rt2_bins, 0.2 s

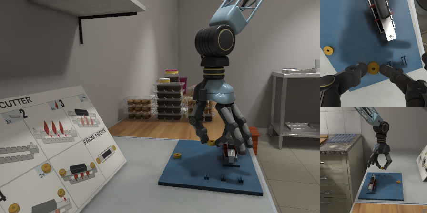R 751 -82 111, 1 -1 -100, -66 76 -1, 21, tips 0 -23 175, 30 99 175, 0 21 178, -30 100 174. Camera 1005 537 334, -16 -97 -19, -99 17 -2

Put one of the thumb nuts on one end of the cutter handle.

0 113 127 128 128 127 197 245 128 128 128 128 128 128 128 128 128 128 127 128
